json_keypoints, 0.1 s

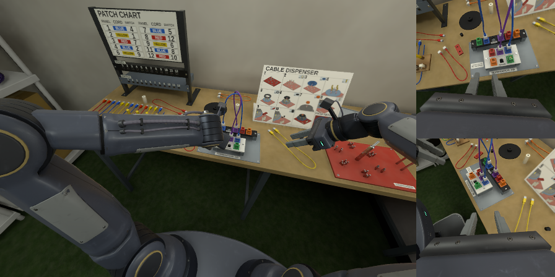R 486 -197 180, 28 59 -76, 91 -42 0, 40. L 450 86 160, 62 4 -78, -20 -96 -21, 28. Base. Camera 49 17 594, 67 15 -73, 22 -97 0
{"right": {"points": [453.0, -267.1, 271.0, 458.9, -183.9, 179.6, 513.2, -209.3, 179.7]}, "left": {"points": [375.2, 81.0, 253.8, 445.2, 62.8, 155.1, 454.8, 108.7, 165.1]}, "base": [0.0, 0.0, 0.000]}

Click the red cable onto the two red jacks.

{"right": {"points": [453.9, -266.6, 270.6, 459.3, -183.5, 179.2, 513.7, -208.6, 179.2]}, "left": {"points": [385.6, 96.0, 249.5, 452.2, 87.5, 147.2, 470.2, 127.2, 166.9]}, "base": [-0.1, -0.1, 0.000]}
